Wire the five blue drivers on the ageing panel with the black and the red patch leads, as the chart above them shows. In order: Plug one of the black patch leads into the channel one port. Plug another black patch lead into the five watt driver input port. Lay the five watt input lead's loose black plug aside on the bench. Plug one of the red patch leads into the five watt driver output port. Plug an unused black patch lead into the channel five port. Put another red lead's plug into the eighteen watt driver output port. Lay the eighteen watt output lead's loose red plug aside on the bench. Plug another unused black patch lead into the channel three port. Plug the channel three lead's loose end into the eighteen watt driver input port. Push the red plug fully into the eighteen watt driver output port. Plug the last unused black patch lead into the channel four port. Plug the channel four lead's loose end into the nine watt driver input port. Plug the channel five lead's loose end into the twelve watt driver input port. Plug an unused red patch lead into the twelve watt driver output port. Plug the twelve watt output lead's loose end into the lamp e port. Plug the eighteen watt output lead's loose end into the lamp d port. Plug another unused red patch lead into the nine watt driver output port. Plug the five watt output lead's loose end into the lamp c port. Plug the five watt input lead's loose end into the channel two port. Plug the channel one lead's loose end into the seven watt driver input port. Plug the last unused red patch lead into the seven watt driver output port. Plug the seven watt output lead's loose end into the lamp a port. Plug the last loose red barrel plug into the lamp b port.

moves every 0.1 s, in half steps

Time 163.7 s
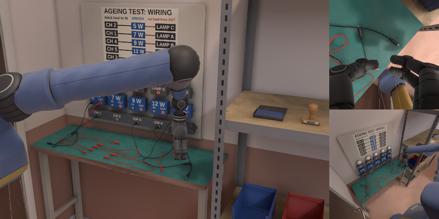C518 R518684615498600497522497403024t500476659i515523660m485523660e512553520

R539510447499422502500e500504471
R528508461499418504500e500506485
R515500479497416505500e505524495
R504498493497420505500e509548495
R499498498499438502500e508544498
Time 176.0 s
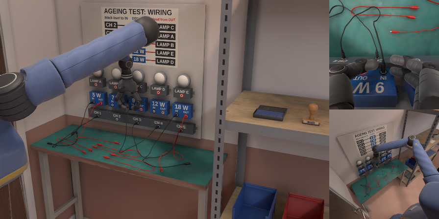C518 R451656711504600507413500549026t500475658i515523660m485526660e479536605

R487454454498510501500m500499500e514478469
R501454431498514501500m500496500e529480448
R525460418500520500500e541488432
R556478420500524500500e548502426
R585492426498524501500e549510424
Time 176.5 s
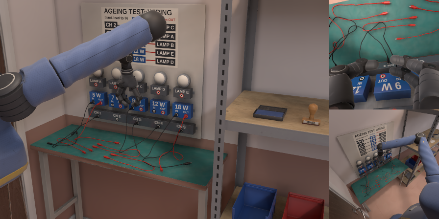C518 R457646693505600506422500562024t500476658i515523660m485523660e488531588

R597498431498524501500e547516424
R599498430498526501500e543516425
R598496428498526501500e539516424
R598496428499526498500e536518423
R600496428499526498500e533520426
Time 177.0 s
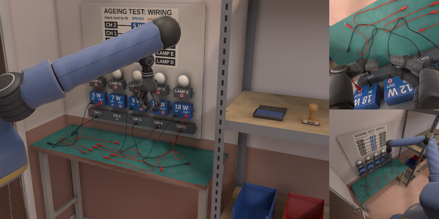C518 R485646673506600505439500579024t500476658i515523660m485523660e500535564

R601496430499524498500e529520427
R599498430499524498500e526522430
R597498431499526498500e523522433
R599496430499526498500e519520436
R597500431499524498500e517524443
